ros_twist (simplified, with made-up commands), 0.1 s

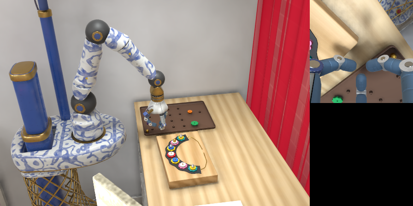R 389 -9 919, 1 0 -100, -31 95 -1, 19, tips 0 -18 133, 15 8 133, -15 8 133. Base. Camera 245 -1366 1871, 8 85 -52, 99 -12 -4

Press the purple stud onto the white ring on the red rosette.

twist: {linear: {x: -0.052, y: 0.204, z: -0.038}, angular: {x: 0.02, y: -0.09, z: 0.38}}
gripper: {position: 0.019}
thumb: {thumb_x: 0.000, thumb_y: 0.000, thumb_z: 0.000}
index: {index_x: 0.000, index_y: 0.000, index_z: 0.000}
middle: {middle_x: 0.000, middle_y: 0.000, middle_z: 0.000}
cmd_vel: {linear: {x: 0.000, y: 0.000}, angular: {z: 0.00}}
